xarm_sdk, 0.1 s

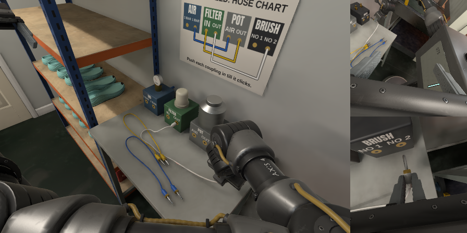R 463 -517 74, 38 -16 -91, -38 -92 0, 14. L 319 74 463, -24 -83 -50, -96 13 24, 110. Camera 81 -489 631, 69 31 -66, 43 -90 2
right.set_servo_cartesian([463.5, -517.1, 73.6, 179.7, -24.1, -22.3])
right.set_gripper_position(107)
left.set_servo_cartesian([319.2, 74.1, 463.1, 154.0, -56.4, -75.8])
left.set_gripper_position(850)

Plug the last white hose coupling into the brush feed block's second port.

right.set_servo_cartesian([478.2, -525.1, 59.3, 179.7, -24.3, -20.5])
right.set_gripper_position(0)
left.set_servo_cartesian([320.8, 75.2, 462.4, 153.9, -56.4, -75.7])
